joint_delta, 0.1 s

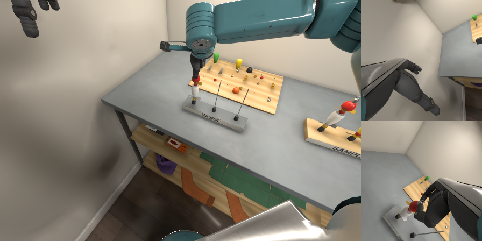R joints 118 39 -111 104 62 -85 103, 575 -233 1014, 6 -3 -100, 81 -58 7, 2, tips 18 34 105, 19 57 107, 7 45 63. L joints 119 19 -63 93 70 -114 58, 497 93 1246, 3 14 -99, -100 6 -3, 96, tips 15 12 123, 21 -106 124, 4 -106 125. Torso joints 275. Base. Head -19 50. Camera 150 -24 1326, 60 -21 -77, -33 -95 0

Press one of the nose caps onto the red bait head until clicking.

R496498498495505499494498t502516491i504482489m500500500 L502498500495499501497500 T499 B500500500 E501500
